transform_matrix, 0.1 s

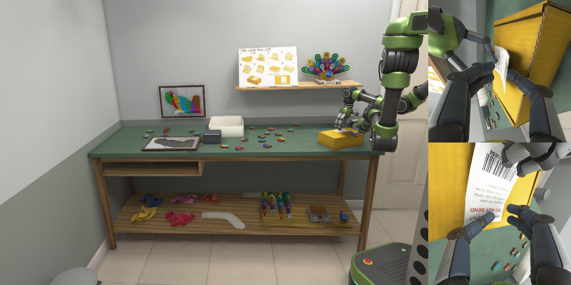R 642 -7 104, -19 57 -80, -30 74 60, 20, tips 0 -17 145, 12 20 147, -12 20 147. L 557 -21 116, 91 -5 -42, -42 3 -91, 19, tips 0 20 145, 12 -16 146, -12 -16 147. Base. Camera -898 1359 703, 90 -29 -33, -32 -95 -4
right matrix: -0.935 -0.302 -0.186 0.642 -0.353 0.738 0.575 -0.007 -0.036 0.603 -0.797 0.104; gripper: 0.020; thumb: 0.000 -0.017 0.145; index: 0.012 0.020 0.147; middle: -0.012 0.020 0.147
left matrix: -0.060 -0.420 0.906 0.557 -0.998 0.035 -0.050 -0.021 -0.010 -0.907 -0.421 0.116; gripper: 0.019; thumb: 0.000 0.020 0.145; index: 0.012 -0.016 0.146; middle: -0.012 -0.016 0.147
base: 0.000 0.000 0.000

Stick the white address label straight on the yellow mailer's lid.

right matrix: -0.935 -0.300 -0.190 0.641 -0.353 0.737 0.576 -0.006 -0.032 0.606 -0.795 0.098; gripper: 0.036; thumb: 0.000 -0.033 0.148
left matrix: -0.060 -0.421 0.905 0.558 -0.998 0.034 -0.050 -0.021 -0.010 -0.906 -0.422 0.118; gripper: 0.025; thumb: 0.000 0.025 0.145; index: 0.012 -0.018 0.147; middle: -0.012 -0.018 0.147
